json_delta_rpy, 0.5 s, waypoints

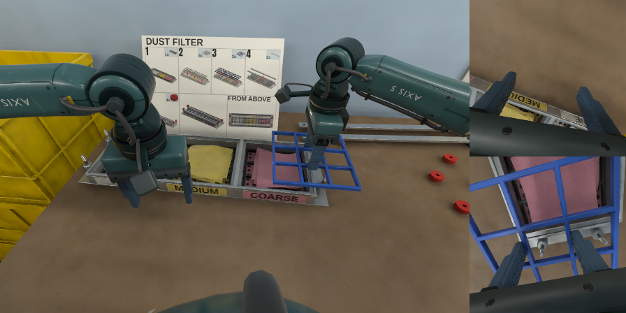R 513 -128 113, -1 0 -100, 100 -1 -1, 62. L 346 161 134, 0 1 -100, -20 98 1, 83. Base. Head 6 43. Camera 112 8 465, 73 7 -68, 10 -100 0

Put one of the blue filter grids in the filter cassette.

{"right": {"position": {"x": 23.2, "y": 57.1, "z": -23.8}, "rotation": {"roll": 0.0, "pitch": -0.2, "yaw": -0.1}, "grip": 0.45}, "left": {"position": {"x": 0.0, "y": 0.1, "z": 0.0}}, "base": {"forward": 0.1, "left": 0.3, "turn_left": 0.0}}
